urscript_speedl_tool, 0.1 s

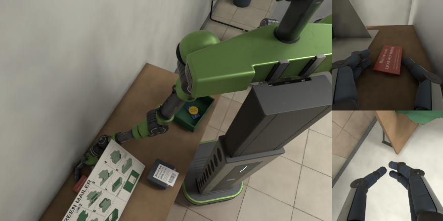R 405 1017 1006, -79 61 2, -55 -71 -44, 4, tips 0 -11 145, 12 11 147, -12 10 146. L -463 1225 242, -25 33 -91, -94 16 31, 74, tips 0 45 146, 12 -45 147, -12 -45 147. Base. Camera 2043, -1 88 48, 100 1 0

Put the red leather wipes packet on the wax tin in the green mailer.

speedl(in_tool([0.000, 0.000, 0.000, 0.00, 0.00, 0.00]), a=5) # right
rq_move(247) # right
set_thumb([0.000, 0.000, 0.000]) # right
set_index([0.000, 0.000, 0.000]) # right
set_middle([0.000, 0.000, 0.000]) # right
speedl(in_tool([-0.004, 0.002, 0.015, 0.00, 0.00, 0.00]), a=5) # left
rq_move(114) # left
set_thumb([0.000, -0.052, -0.003]) # left
set_index([0.000, 0.043, 0.000]) # left
set_middle([0.000, 0.043, 0.000]) # left
set_base([0.000, 0.000, 0.00])
